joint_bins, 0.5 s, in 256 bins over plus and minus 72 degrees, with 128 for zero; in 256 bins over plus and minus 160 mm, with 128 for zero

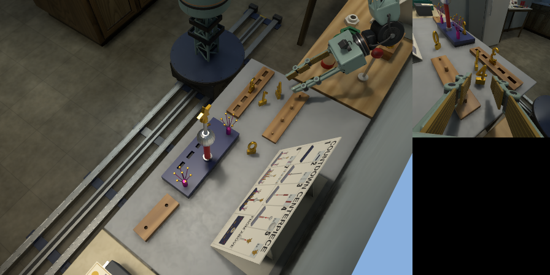R joints 10 64 83 -48 77 -29, 736 -367 78, -54 -64 -55, -77 64 0, 52. Torso joints 156. Base. Camera 980 -1179 1077, -32 36 -87, 79 61 -4

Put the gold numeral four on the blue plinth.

130 128 131 126 124 130 75 128 128 128 128
